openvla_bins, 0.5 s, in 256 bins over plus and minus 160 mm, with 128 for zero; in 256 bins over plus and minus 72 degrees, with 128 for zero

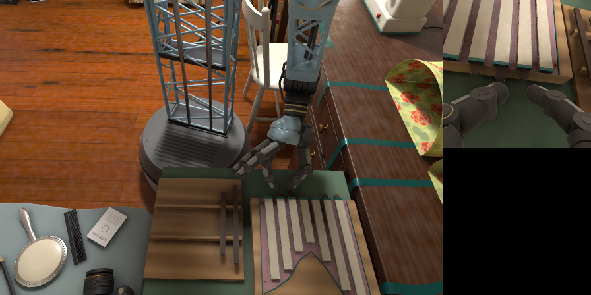R 161 93 752, -15 98 10, -98 -14 -16, 20, tips 0 -23 176, 30 124 157, 0 20 178, -30 124 157. Camera 706, 2 -58 -81

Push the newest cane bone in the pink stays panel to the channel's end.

128 134 125 127 128 128 34 128 128 128 128 128 128 128 128 128 128 128 128
